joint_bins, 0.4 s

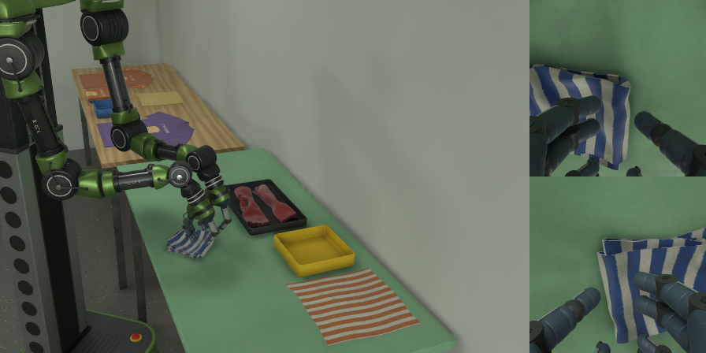R joints -23 6 92 -13 -64 -145, 521 -36 58, -7 13 -99, -99 11 9, 29, tips 0 -24 146, 12 22 147, -12 22 146. L joints -20 7 90 -3 -62 -164, 530 41 57, -11 -10 -99, 99 -13 -9, 30, tips 0 24 145, 12 -23 147, -12 -23 147. Torso joints 755. Base. Camera 1128 -1476 1014, -24 87 -43, 96 28 3

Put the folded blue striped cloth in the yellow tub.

127 127 119 125 139 132 64 128 127 128 128 128 128 128 129 129 128 126 120 128 141 129 63 128 129 129 128 127 128 128 127 128 128 128 128 128
